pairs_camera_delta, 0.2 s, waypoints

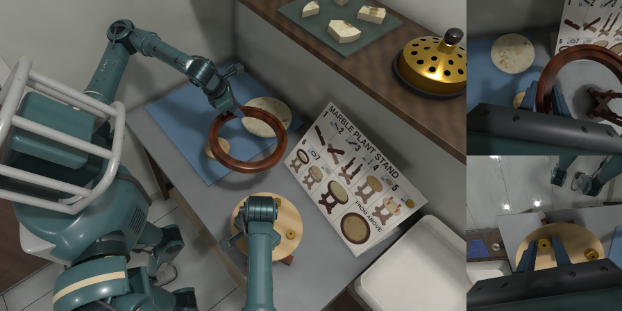R 57 234 859, 0 57 82, -72 -57 40, 31. L 19 -143 1045, 51 38 77, 22 81 -55, 28. Base. Camera 1073, -1 -56 -83

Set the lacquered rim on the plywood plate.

R: position x=+0 y=+0 z=+0 rotation rx=+0.0 ry=+3.3 rz=+4.9 grip=-10 | L: position x=+7 y=+18 z=-31 rotation rx=+0.1 ry=+7.8 rz=+4.4 grip=-28 | base forward=+0 left=+0 turn_left=+0.0
